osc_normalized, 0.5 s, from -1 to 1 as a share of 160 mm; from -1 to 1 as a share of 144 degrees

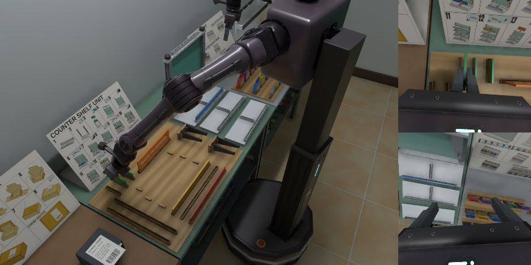R 527 -210 357, 13 3 -99, 46 -89 4, 110. L 410 656 106, 46 10 -88, 18 -98 -1, 5. Base. Camera -410 1045 1137, 49 -54 -69, -74 -67 0

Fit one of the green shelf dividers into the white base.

[0.000, 0.000, 0.000, 0.000, 0.000, 0.000, -0.99, 0.001, -0.730, 0.279, 0.006, 0.071, -0.059, 1.00, 0.000, 0.000, 0.000]
